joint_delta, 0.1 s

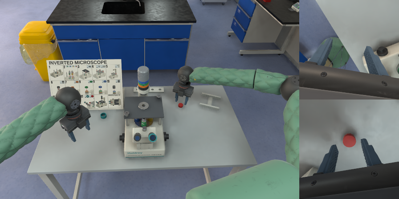R joints 103 25 -113 88 -77 74 88, 858 -52 45, 0 0 -100, -50 -86 1, 48. L joints -23 98 36 129 103 -95 93, 528 462 204, 0 1 -100, 76 -65 0, 67. Torso joints 579. Camera -24 206 950, 71 -5 -71, -6 -100 2

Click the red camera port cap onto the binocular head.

R486498495499488487503500 L500499500500500499500500
